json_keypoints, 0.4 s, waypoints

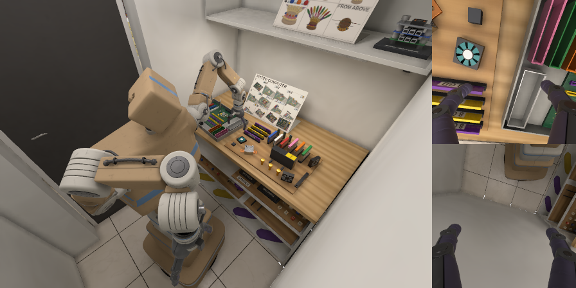R 404 -243 379, 0 0 -100, 0 100 0, 126, tips 0 -74 146, 0 74 147. L 86 607 84, 0 0 -100, -100 5 0, 105, tips 0 65 146, 0 -57 147. Base. Camera 560 -347 953, -40 59 -70, 84 54 -3
{"right": {"points": [404.3, -242.6, 499.2, 404.1, -315.8, 379.3, 404.2, -169.7, 379.2], "thumb": [0.0, -74.4, 146.1], "index": [0.0, 73.6, 146.7]}, "left": {"points": [86.3, 607.0, 203.8, 23.4, 610.7, 83.9, 148.5, 604.2, 83.6], "thumb": [0.0, 64.9, 146.5], "index": [0.0, -57.0, 146.5]}, "base": [0.0, 0.0, 0.000]}

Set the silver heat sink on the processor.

{"right": {"points": [404.3, -242.7, 499.1, 404.1, -315.7, 379.1, 404.2, -169.6, 379.2]}, "left": {"points": [161.1, 550.5, 204.0, 119.1, 577.6, 84.0, 203.0, 523.3, 84.0], "thumb": [0.0, 51.6, 146.4], "index": [0.0, -44.7, 146.5]}, "base": [0.0, -0.1, 0.000]}
